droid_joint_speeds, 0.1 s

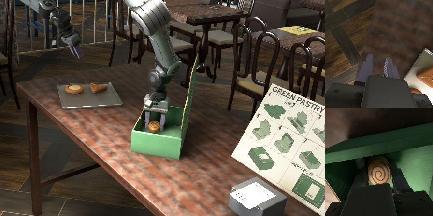R joints 17 55 -65 80 -42 -26 59, 298 -390 800, 0 0 -100, 57 -82 0, 49. L joints 4 51 -54 107 -10 -52 76, 373 252 899, 45 0 -89, 0 -100 0, 28. Torso joints 644. Base. Camera -719 -1366 1545, 66 62 -43, 71 -70 9

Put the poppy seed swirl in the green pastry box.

[0.00, -0.01, 0.00, -0.01, 0.00, 0.00, -0.01, 0.34, 0.00, 0.00, 0.00, 0.00, 0.00, 0.00, 0.00, 0.70, 0.000, 0.000, 0.000, 0.00]
